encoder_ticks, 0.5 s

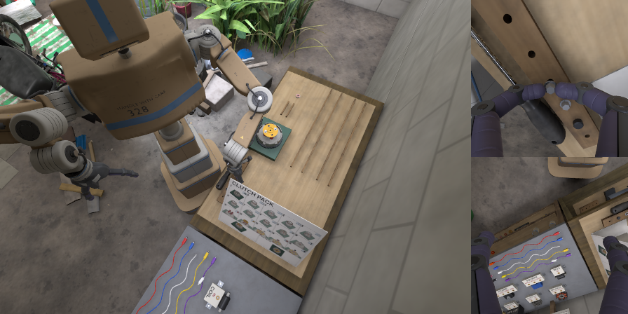R joints 143 27 -112 105 -84 46 72, 340 -229 1274, 0 0 -100, 0 100 0, 126, tips 0 -74 146, 0 74 147. L joints 76 17 -106 81 -68 -10 -25, 385 173 880, 0 0 -100, 100 2 0, 9, tips 0 14 130, 0 -12 131. Torso joints 629. Base. Camera 715 34 1961, -35 16 -92, 49 87 -4
3681,2355,779,3247,1096,2571,2865,126,0,-74,146,0,74,147,2912,2240,844,2966,1277,1930,1763,9,0,14,130,0,-12,131,629,0,0,2048

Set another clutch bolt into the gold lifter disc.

3680,2356,779,3248,1096,2570,2866,126,0,-74,146,0,74,147,2993,2396,844,3192,1228,1938,2308,0,0,7,126,0,-2,125,629,0,0,2048
